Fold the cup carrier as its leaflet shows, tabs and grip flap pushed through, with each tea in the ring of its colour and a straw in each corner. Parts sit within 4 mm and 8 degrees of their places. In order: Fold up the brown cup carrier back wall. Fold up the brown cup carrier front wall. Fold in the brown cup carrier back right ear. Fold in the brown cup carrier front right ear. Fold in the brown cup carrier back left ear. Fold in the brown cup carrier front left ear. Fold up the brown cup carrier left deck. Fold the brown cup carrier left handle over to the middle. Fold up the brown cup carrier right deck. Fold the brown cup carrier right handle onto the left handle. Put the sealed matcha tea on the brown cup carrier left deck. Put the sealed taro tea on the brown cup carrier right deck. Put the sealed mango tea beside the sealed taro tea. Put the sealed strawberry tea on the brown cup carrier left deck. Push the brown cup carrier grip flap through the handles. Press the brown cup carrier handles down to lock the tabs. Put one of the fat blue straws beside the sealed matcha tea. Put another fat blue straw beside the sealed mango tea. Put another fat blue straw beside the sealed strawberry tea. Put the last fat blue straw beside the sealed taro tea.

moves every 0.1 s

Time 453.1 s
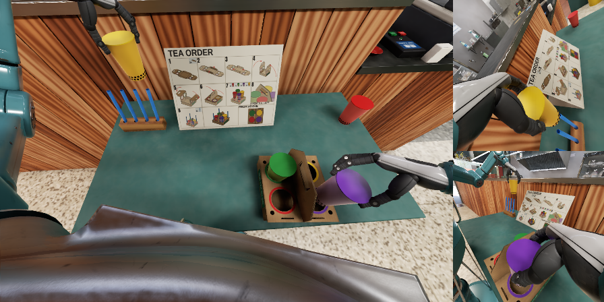C560 R571588277442578475453493588069t515506624i521591625m504590625e605593210 L427552363499600501435500424069t515494624i522410625m504410625e392551300

L517503451499481499500
L516502454499482499500e477502475
L514502458499483499500e478493477
L510501470499488499500
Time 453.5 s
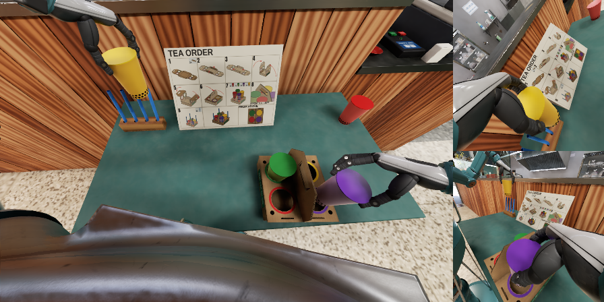C560 R571588277442578475453493588069t515506624i521591625m504590625e605593210 L433553345499600500456500410069t515494624i522410625m504410625e381552289

L505500486
Lt502474498m501507500
L499500500499500500500
L499499500
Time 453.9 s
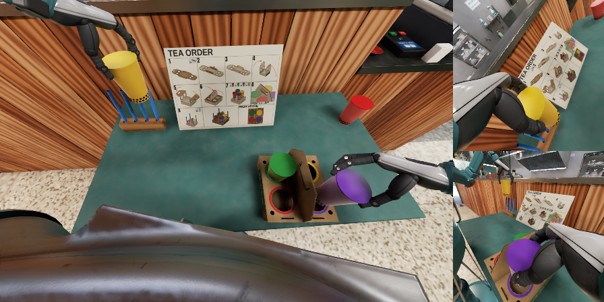C560 R571588277442578475453493588069t515506624i521591625m504590625e605593210 L434554343500600499458499409069t515494624i522410625m504410625e380551287

hold
Lt502472497
R499505500
R498514500
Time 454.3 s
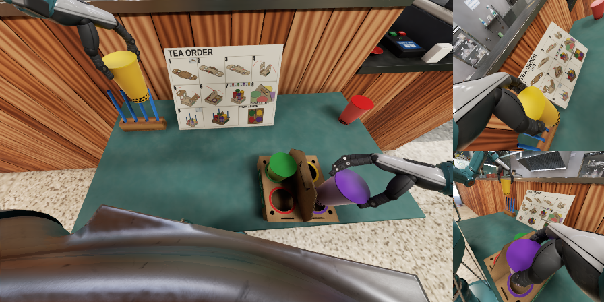C560 R571590277442578475453493588069t515506624i521591625m504590625e605593209 L434553343500600499458499409069t515494624i522410625m504410626e380551288

R497518499
R496517499500500499500
R496515500
R497514500500500498500
